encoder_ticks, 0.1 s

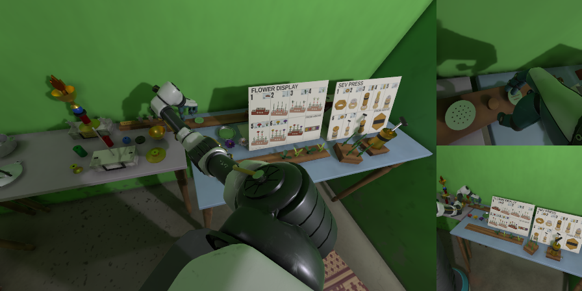R joints 46 24 56 -18 -88 71, 559 -560 68, 0 0 -100, 6 -100 0, 44, tips 15 17 124, 23 76 126, 6 77 125, -10 40 66, -21 39 60. Torso joints 305. Base. Head -56 47. Camera 78 -87 622, 32 -55 -77, -83 -56 5
2571,2321,2687,1845,1050,2852,44,15,17,124,23,76,126,6,77,125,-10,40,66,-21,39,60,305,0,0,2048,1410,2583

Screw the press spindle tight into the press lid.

2578,2316,2661,1839,1070,2859,43,15,17,124,23,74,125,5,77,125,-10,40,66,-21,39,60,305,0,0,2048,1410,2583
